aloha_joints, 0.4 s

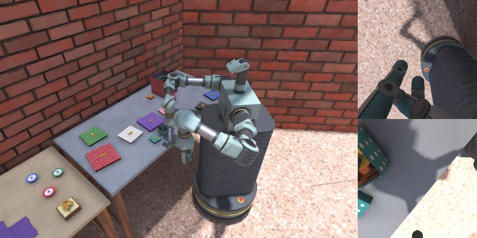R joints 93 13 -91 100 -116 104 96, 440 19 862, -7 6 -100, -73 67 9, 142, tips 0 -82 147, 71 41 147, -71 41 147. L joints 143 64 -117 97 -119 139 -68, 402 422 1085, 0 0 -100, 69 -72 0, 32, tips 0 -34 130, 16 -14 157, -15 -7 155. Torso joints 258. Base. Camera 487 1148 1936, -6 -76 -64, -100 9 -1
[2.497, 1.114, -2.044, 1.690, -2.080, 2.433, -1.186, 0.22, 0.000, -0.034, 0.130, 0.016, -0.014, 0.157, -0.015, -0.007, 0.155, 1.618, 0.234, -1.581, 1.738, -2.033, 1.823, 1.671, 1.00, 0.000, -0.082, 0.147, 0.071, 0.041, 0.147, -0.071, 0.041, 0.147, 0.258, 0.000, 0.000, 0.000]

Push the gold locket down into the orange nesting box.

[2.497, 1.114, -2.044, 1.690, -2.080, 2.433, -1.187, 0.23, 0.000, -0.033, 0.130, 0.016, -0.014, 0.157, -0.015, -0.008, 0.155, 1.617, 0.263, -1.586, 1.747, -2.033, 1.818, 1.654, 1.00, 0.000, -0.082, 0.146, 0.071, 0.041, 0.146, -0.071, 0.041, 0.147, 0.258, 0.000, 0.000, 0.000]
